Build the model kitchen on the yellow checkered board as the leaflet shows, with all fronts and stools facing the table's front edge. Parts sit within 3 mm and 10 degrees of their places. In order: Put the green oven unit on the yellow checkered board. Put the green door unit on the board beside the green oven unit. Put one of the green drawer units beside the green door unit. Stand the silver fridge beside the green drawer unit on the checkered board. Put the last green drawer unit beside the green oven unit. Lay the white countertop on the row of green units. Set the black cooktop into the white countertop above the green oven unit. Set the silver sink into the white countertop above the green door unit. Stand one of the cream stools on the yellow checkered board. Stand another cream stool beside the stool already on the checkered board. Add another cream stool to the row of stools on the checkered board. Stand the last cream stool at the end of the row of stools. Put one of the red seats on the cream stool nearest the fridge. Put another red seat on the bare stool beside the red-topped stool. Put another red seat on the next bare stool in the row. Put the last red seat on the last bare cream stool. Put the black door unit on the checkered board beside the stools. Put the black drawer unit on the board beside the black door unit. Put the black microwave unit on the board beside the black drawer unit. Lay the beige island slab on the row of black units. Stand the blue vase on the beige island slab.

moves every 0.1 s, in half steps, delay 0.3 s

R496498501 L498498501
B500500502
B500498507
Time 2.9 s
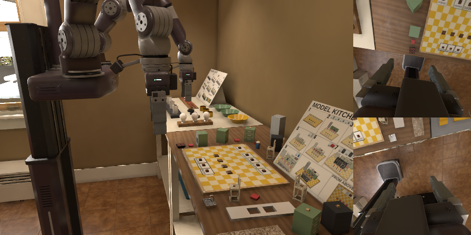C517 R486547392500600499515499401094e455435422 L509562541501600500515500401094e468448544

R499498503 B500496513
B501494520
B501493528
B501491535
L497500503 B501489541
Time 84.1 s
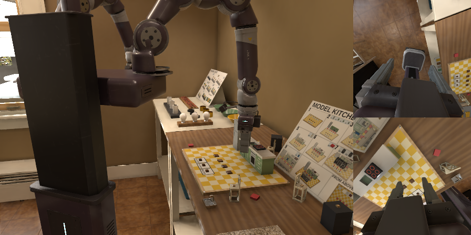C517 R557592456502600500459501409052e541467456 L444562571500600500594500466094e422448537

R418560412501564502500
R423568419500560500500
R434562428498552501500
R447550445498540501500
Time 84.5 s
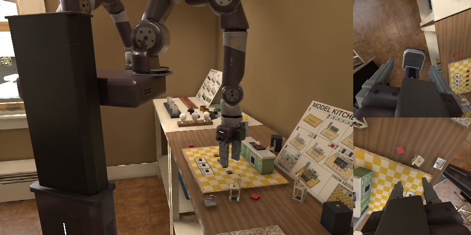C517 R540597437501600500422501438052e532471439 L444562571500600500594500466094e423447537

R463534462497528499500
R477520476497518499500
R490508489
R497502497
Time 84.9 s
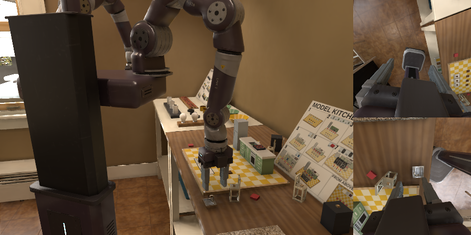C517 R525610423501600501404501471052e527483421 L444562570500600500594500466094e423447537

hold
hold
hold
R497512499500502500500
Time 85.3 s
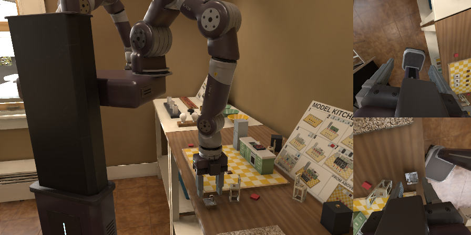C517 R522613419501600500402501479052e524486417 L444562570500600500594500466094e423447537

R499524496
R499530496500502500500
R499528498
R498522501
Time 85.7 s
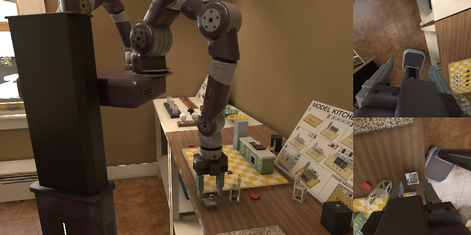C517 R522614419501600500402501480052e525487417 L444562571500600500594500466094e423447537

R498512501
hold
hold
R498498501500500500472
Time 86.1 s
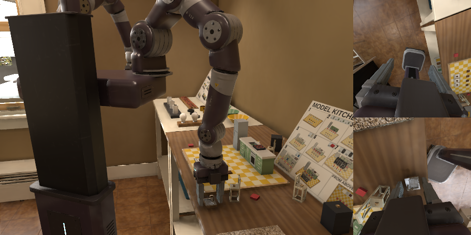C517 R523620419501600500402501480052e525493416 L444562570500600500594500466094e423447537

hold
hold
hold
hold
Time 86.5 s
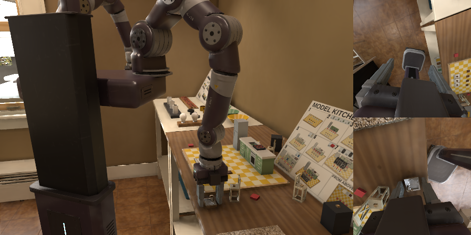C517 R523621419501600500402501480036e525494417 L444562570500600500594500466094e423447537

hold
R499488503
R503474509
R514454523
R526436538
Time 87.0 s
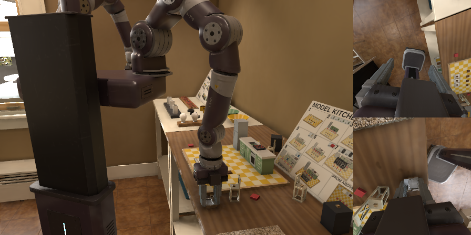C517 R523621419501600500402501480035e525494417 L444562570500600500594500466094e423447537

R538424554
R548418570
R555418578
R558424581502502499500e520426586 Le500498500
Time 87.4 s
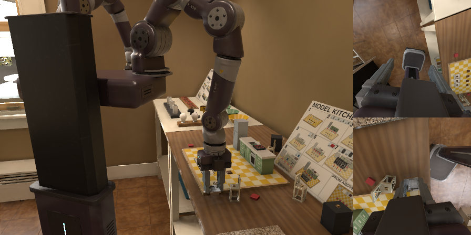C517 R527610425501600499402501481035e528485422 L444562570500600501594500466094e423447537

R558440581e530442580 Le500502500
R558458581e537460576 Le499502498
R558478581e537482574 Le499502496
R561490582
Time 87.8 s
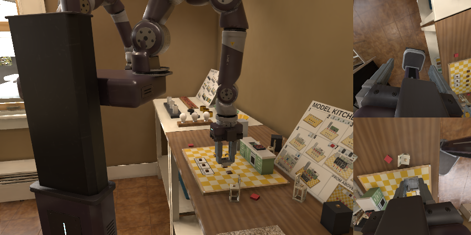C517 R540593442501600499402501481035e532468441 L444562571500600500594500466094e423447537

R561498582
R562496584500502500500
R560496587
R560498585
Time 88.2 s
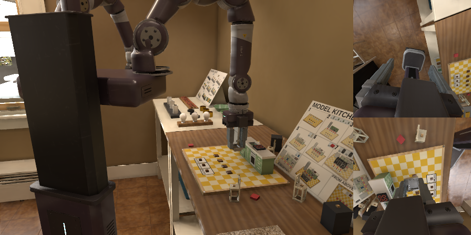C517 R553590459501600500402501481035e540463457 L444562571500600501594500466094e422448537

R558498581
R554498576
R547498566
R538500554
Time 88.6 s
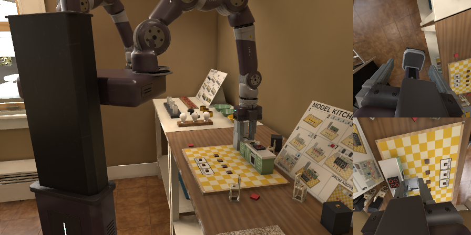C517 R566589477500600499402500482035e542466470 L444562571500600500594500466094e422448537

R527504539
R515512524501502497500
R507524513
R501532502
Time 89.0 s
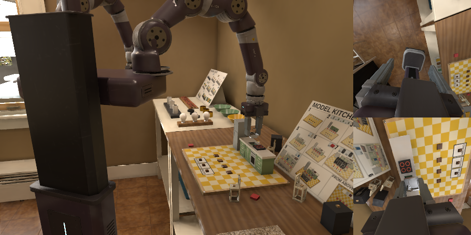C517 R576590490500600500402500482035e543471478 L444562571500600500594500466094e422448537

R499526498
R499516498
hold
hold
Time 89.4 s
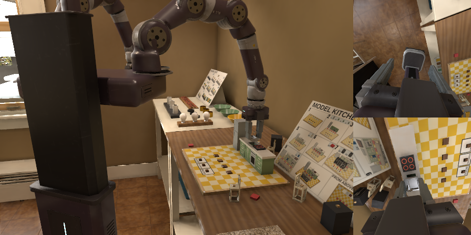C517 R577595493501600500401501483035e545476480 L444562571500600500594500466094e422448537

hold
hold
hold
R497502499
R496504499
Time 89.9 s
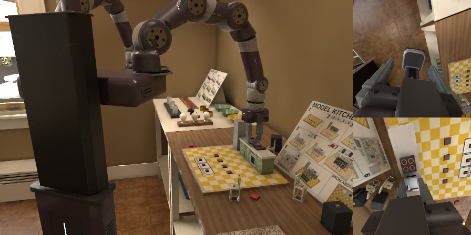C517 R577597492501600500401501483035e545478480 L444562571500600500594500466094e422448537

R496506501
R498506501
R499506498
R499506498
R497510499
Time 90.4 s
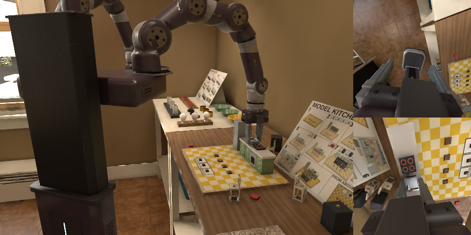C517 R577598493501600500401501483035e545479480 L444562571500600500594500466094e422448537

R497506499
R497502499
hold
hold
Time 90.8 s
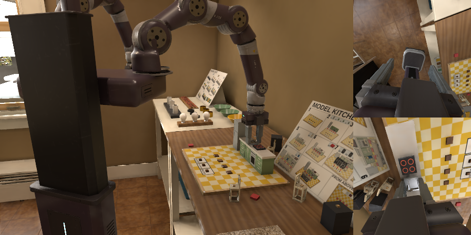C517 R577600493501600500401501483035e546481480 L444562571500600500594500466094e422448537

hold
R497498499500500500513
hold
hold
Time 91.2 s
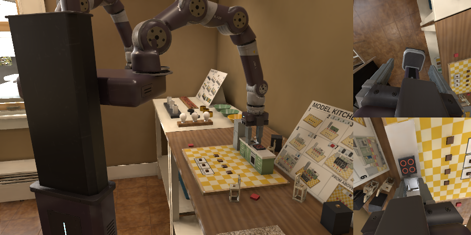C517 R577600493501600500401501483035e546481480 L444562571500600500594500466094e422448537

hold
R497496499
hold
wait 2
R497484499500500500497
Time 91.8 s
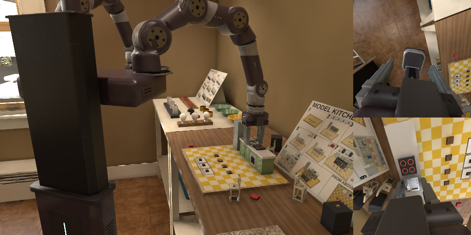C517 R577600493501600500401501483048e546481480 L444562571500600500594500466094e422448537

R497466499500498500500
R499444496500494500500
R499434492500490500500
R502448482500476500500
R505470473500460500500
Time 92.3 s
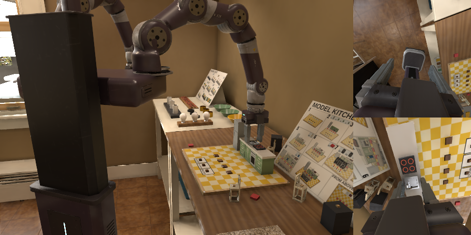C517 R577597493501600500402501483045e545478480 L444562571500600500594500466094e422448537

R509488465498446501500
R513496457498436501500
R512498456500430500500
R511498454500428500500
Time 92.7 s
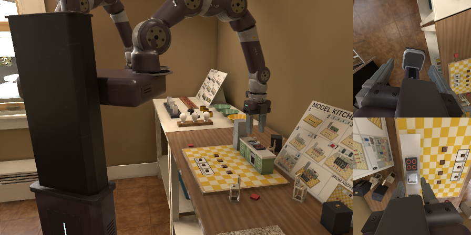C517 R578587489502600500406502466045e543470477 L444562571500600500594500466094e422448537

R511496454500430500500
R511496454500430500500
R511498454500430500500
R511500454500428500500
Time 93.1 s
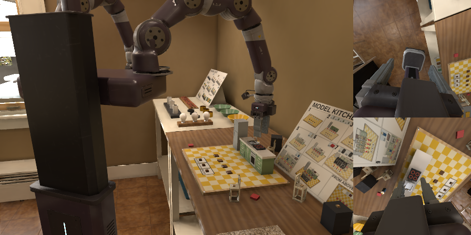C517 R581587480501600500434501425045e545469471 L444562571500600500594500466094e422448537

R514498455497428499500
R514498455497430499500
R512496456500430500500
R511496454500430500500
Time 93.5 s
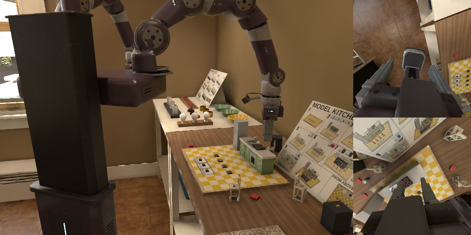C517 R584587470501600501479501402045e547470464 L444562571500600500594500466094e422448537

R511498454499428498500
R511500454499428498500
R512498456500430500500
R512496456500430500500
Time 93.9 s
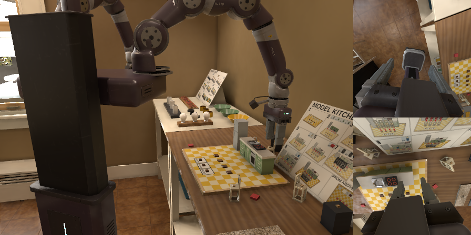C517 R587587461501600501531500405045e548471458 L444562571500600500594500466094e422448537

R513496453499430498500
R513498453499428498500
R511498454497428499500
R511498454497430499500
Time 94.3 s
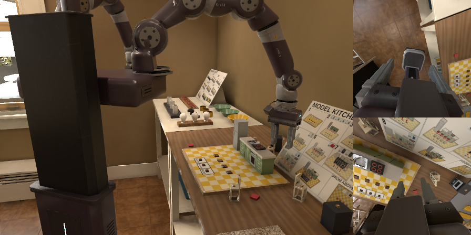C517 R589587451500600501574500433045e549472452 L444562571500600500594500466094e422448537

R514498455499430498500
R512498456500430500500
R511498454500430500500
R511502454500430500500
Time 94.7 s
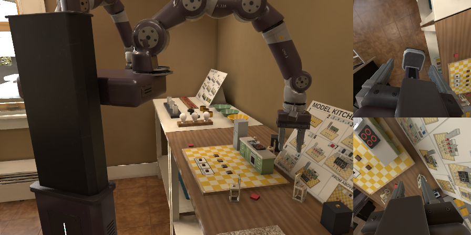C517 R592587442501600500598499479045e550474446 L444562571500600500594500466094e422448537

R513514457499434498500
R510532463499440498500
R506546470499454498500
R503550478499468498500
